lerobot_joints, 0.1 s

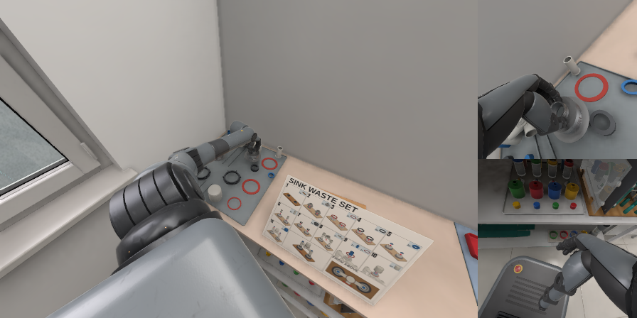R joints -15 13 -32 54 -149 17 -162, 190 -66 587, -37 37 -85, 90 -9 -43, 96, tips 17 -13 122, 29 106 123, 6 107 125, -18 107 121. L joints 15 53 -12 64 58 -42 -4, 583 586 919, 0 0 -100, -99 -13 0, 31, tips 16 -23 123, 26 -69 124, 6 -70 124, -13 -40 61. Torso joints 813. Base. Head 54 46. Camera 97 66 1570, 41 56 -72, 81 -59 0
{"right_j1.pos": -15.2, "right_j2.pos": 13.0, "right_j3.pos": -32.0, "right_j4.pos": 53.7, "right_j5.pos": -148.9, "right_j6.pos": 16.7, "right_j7.pos": -162.3, "right_grip.pos": 100, "right_thumb_x.pos": 16.9, "right_thumb_y.pos": -12.7, "right_thumb_z.pos": 121.9, "right_index_x.pos": 29.1, "right_index_y.pos": 106.0, "right_index_z.pos": 123.5, "right_middle_x.pos": 5.6, "right_middle_y.pos": 107.1, "right_middle_z.pos": 124.6, "right_ring_x.pos": -18.0, "right_ring_y.pos": 106.9, "right_ring_z.pos": 121.1, "left_j1.pos": 15.1, "left_j2.pos": 52.8, "left_j3.pos": -11.6, "left_j4.pos": 63.6, "left_j5.pos": 58.0, "left_j6.pos": -42.5, "left_j7.pos": -4.2, "left_grip.pos": 32, "left_thumb_x.pos": 15.9, "left_thumb_y.pos": -22.6, "left_thumb_z.pos": 123.1, "left_index_x.pos": 25.5, "left_index_y.pos": -69.0, "left_index_z.pos": 124.4, "left_middle_x.pos": 5.6, "left_middle_y.pos": -70.3, "left_middle_z.pos": 124.3, "left_ring_x.pos": -13.2, "left_ring_y.pos": -40.3, "left_ring_z.pos": 60.7, "t1.pos": 813.4, "forward.pos": 0.0, "left.pos": 0.0, "turn_left.pos": 0.0, "pan.pos": 54.0, "tilt.pos": 45.8}

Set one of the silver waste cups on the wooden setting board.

{"right_j1.pos": -15.2, "right_j2.pos": 13.0, "right_j3.pos": -31.9, "right_j4.pos": 53.7, "right_j5.pos": -149.0, "right_j6.pos": 16.7, "right_j7.pos": -162.3, "right_grip.pos": 100, "right_thumb_x.pos": 16.8, "right_thumb_y.pos": -12.7, "right_thumb_z.pos": 121.9, "right_index_x.pos": 29.1, "right_index_y.pos": 105.9, "right_index_z.pos": 123.5, "right_middle_x.pos": 5.6, "right_middle_y.pos": 107.0, "right_middle_z.pos": 124.6, "right_ring_x.pos": -18.0, "right_ring_y.pos": 106.8, "right_ring_z.pos": 121.1, "left_j1.pos": 15.1, "left_j2.pos": 52.9, "left_j3.pos": -12.4, "left_j4.pos": 68.7, "left_j5.pos": 61.7, "left_j6.pos": -44.9, "left_j7.pos": -10.4, "left_grip.pos": 16, "left_thumb_x.pos": 22.4, "left_thumb_y.pos": -66.6, "left_thumb_z.pos": 103.9, "left_index_x.pos": 23.6, "left_index_y.pos": -46.4, "left_index_z.pos": 117.0, "left_middle_x.pos": 5.6, "left_middle_y.pos": -47.6, "left_middle_z.pos": 114.9, "left_ring_x.pos": -13.2, "left_ring_y.pos": -40.3, "left_ring_z.pos": 59.0, "t1.pos": 813.4, "forward.pos": 0.0, "left.pos": 0.0, "turn_left.pos": 0.0, "pan.pos": 53.9, "tilt.pos": 45.8}
